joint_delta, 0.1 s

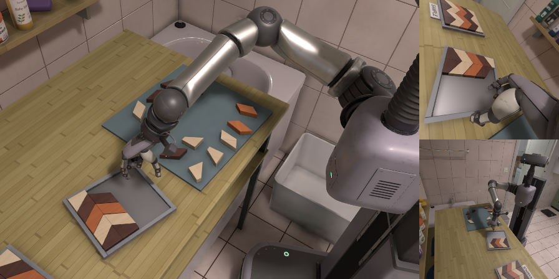R joints 109 22 64 89 -90 -50 62, 545 48 869, -22 14 -97, 96 20 -19, 41, tips 13 3 105, 12 75 106, 5 37 62, -9 34 56. Torso joints 686. Base. Camera 350 564 1618, 6 -66 -75, -98 -18 8

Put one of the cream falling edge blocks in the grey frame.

R474566538543555525206499t500500500i500500500m500500500r500500499
